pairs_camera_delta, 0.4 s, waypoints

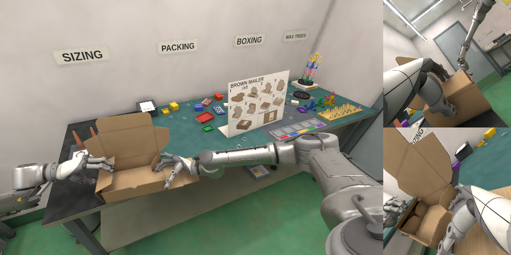R -138 190 731, -88 45 -17, -38 -43 82, 104, tips 6 -31 123, 25 144 111, 8 86 135, -5 86 131. L -330 182 657, 70 42 58, -65 70 28, 73, tips 11 -2 133, 26 -91 135, 7 -91 136, -11 -44 71. Base. Head -23 37. Camera 1447, 0 -80 -60

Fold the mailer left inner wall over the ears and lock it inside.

R: position x=+2 y=+12 z=+6 rotation rx=-2.2 ry=+0.9 rz=-1.1 thumb thumb_x=+0 thumb_y=-1 thumb_z=-1 index index_x=+0 index_y=-2 index_z=+0 middle middle_x=-1 middle_y=+0 middle_z=+1 ring ring_x=-7 ring_y=-1 ring_z=+0 | L: position x=-3 y=+1 z=-1 rotation rx=-0.5 ry=-0.5 rz=+0.7 grip=-21 thumb thumb_x=+1 thumb_y=-12 thumb_z=+1 index index_x=+0 index_y=+0 index_z=+0 middle middle_x=+0 middle_y=+0 middle_z=+0 ring ring_x=+0 ring_y=+0 ring_z=+0 | base forward=+0 left=+0 turn_left=+0.0
